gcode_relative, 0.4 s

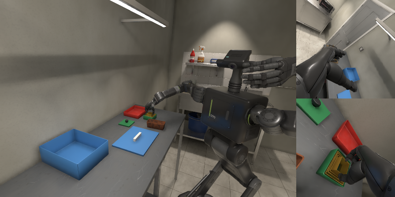R 204 -633 62, -26 -20 -94, 63 -78 -1, 29, tips 15 16 124, 15 74 125, 6 45 63, -10 43 56, -22 42 51. L 285 221 579, 55 -82 -17, -81 -57 14, 96, tips 15 12 123, 21 -106 124, 4 -106 125, -13 -107 122, -28 -104 102. Base. Camera 785 535 618, -41 -86 -30, -91 42 4

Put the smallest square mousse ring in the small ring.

T1 G91 G1 X0.0 Y-0.7 Z-4.6 A0.0 B0.0 C0.0 S31.7
T1 M100 (thumb) -0.6 -14.7 1.7
T1 M100 (index) -2.0 15.0 2.6
